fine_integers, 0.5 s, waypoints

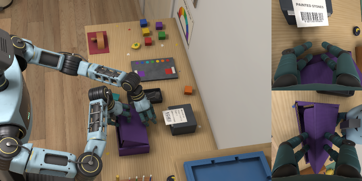R 495 4 110, 42 0 -91, 91 -1 42, 37, tips 19 -27 131, 19 26 130, -19 26 131, -19 -27 131. L 625 6 67, 36 -40 -84, -17 -92 36, 22, tips 19 19 131, 19 -19 131, -19 -19 131, -19 19 132. Base. Camera 378 -852 1492, 12 58 -80, 99 -16 2
49483,361,11008,19952,19691,4364,3672,1883,-2731,13063,1857,2561,13015,-1857,2577,13052,-1857,-2725,13092,62544,577,6723,26819,-1298,5540,2240,1851,1950,13134,1857,-1910,13075,-1857,-1903,13100,-1857,1924,13181,0,0,0

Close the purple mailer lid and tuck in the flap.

48801,381,9653,20307,20044,3700,3661,1843,-2729,13129,1857,2545,13142,-1857,2427,13077,-1857,-2473,13005,62464,516,6528,26809,-1213,5539,2245,1850,2012,13090,1857,-1891,13073,-1857,-1845,13058,-1857,1918,13082,-5,-6,4
